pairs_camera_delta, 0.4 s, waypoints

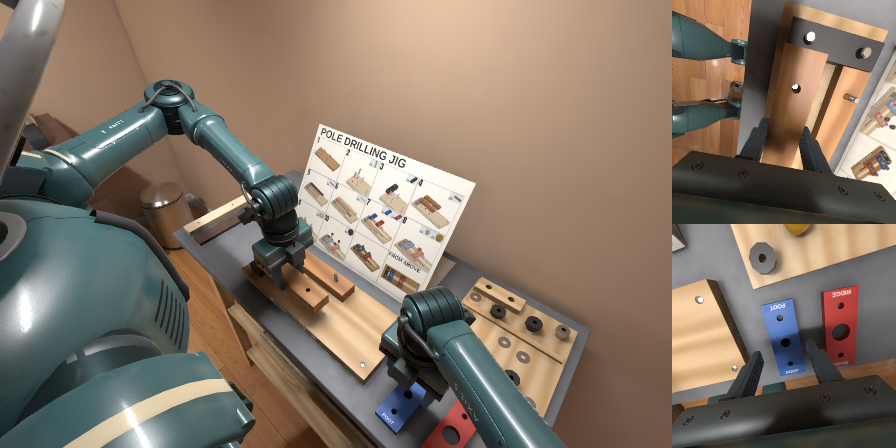R 125 270 543, 2 75 66, 70 46 -55, 59. L -98 111 677, 2 75 66, 69 -49 53, 40. Base. Camera 618, -2 -75 -66

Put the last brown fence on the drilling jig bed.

L: position x=+0 y=+5 z=+4 rotation rx=-0.1 ry=-0.3 rz=+0.4 grip=-10 | base forward=+0 left=+0 turn_left=+0.0
